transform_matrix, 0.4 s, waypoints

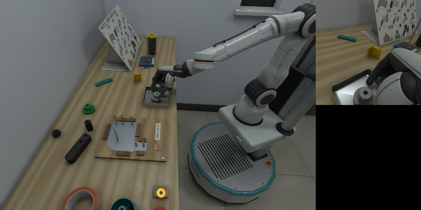R 567 -167 892, 42 5 -90, 19 -98 3, 30, tips 21 31 177, 21 103 178, 9 62 102, -14 58 88, -31 57 81. Base. Camera 815 475 1481, -26 -66 -70, -94 35 2
matrix: 0.885 0.192 0.424 0.567 0.188 -0.981 0.052 -0.167 0.426 0.034 -0.904 0.892; gripper: 0.030; thumb: 0.021 0.031 0.177; index: 0.021 0.103 0.178; middle: 0.009 0.062 0.102; ring: -0.014 0.058 0.088; little: -0.031 0.057 0.081
base: 0.000 0.000 0.000

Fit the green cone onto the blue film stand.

matrix: 0.882 0.196 0.428 0.565 0.190 -0.980 0.056 -0.169 0.431 0.032 -0.902 0.953; thumb: 0.022 0.031 0.177; middle: 0.009 0.062 0.105; ring: -0.014 0.058 0.093; little: -0.031 0.056 0.084
